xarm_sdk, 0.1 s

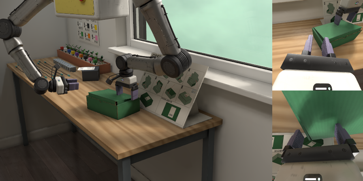R 180 -15 875, 4 4 -100, 0 100 4, 94. L 41 223 919, 91 -40 -9, -41 -88 -23, 30. Base. Camera -933 -1156 1421, 68 66 -31, 69 -73 -3
right.set_servo_cartesian([180.2, -14.8, 875.5, 177.8, 2.0, -179.8])
right.set_gripper_position(850)
left.set_servo_cartesian([41.5, 222.7, 919.5, -111.5, -75.5, -92.6])
left.set_gripper_position(271)
base.move(0.0, 0.0, 0.0)

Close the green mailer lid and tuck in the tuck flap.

right.set_servo_cartesian([179.2, -17.5, 870.5, 181.7, 3.1, -180.2])
left.set_servo_cartesian([77.2, 285.4, 929.7, -108.1, -69.5, -93.8])
base.move(0.0, -0.1, 0.0)
